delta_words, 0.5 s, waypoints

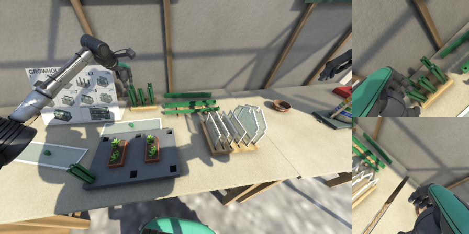R 489 179 324, 1 100 0, -23 0 97, 64, tips 15 7 124, 21 86 126, 4 86 125, -13 86 122, -27 89 109. L -237 292 527, 0 100 0, -4 0 -100, 19, tips 14 -23 125, 15 -71 126, 7 -43 74, -10 -40 66, -22 -39 60. Base. Head 7 37. Camera 491, -1 70 72, 100 2 0

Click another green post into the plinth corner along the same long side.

R right 0 tipaway 0t500500500i500501500m500500500r500500500l500499500 L right 24 down 22 away 63 ccw 10 close 1t500501500i499501500m500500500r500500500l500500500 B500500500
